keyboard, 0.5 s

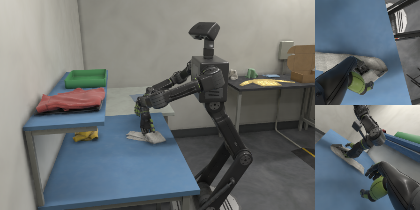R -116 682 1827, -18 87 -45, -30 -49 -82, 42, tips 15 18 125, 21 75 125, 4 76 125, -13 76 122, -28 78 110. L -36 707 1571, 36 38 -86, 14 -93 -35, 25, tips 15 -27 124, 21 -67 125, 4 -67 125, -13 -67 122, -27 -69 110. Base. Camera 1574, 0 31 95, 100 1 0

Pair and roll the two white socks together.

R> x1 L> a47 r1 s20 ring 0 -1 0
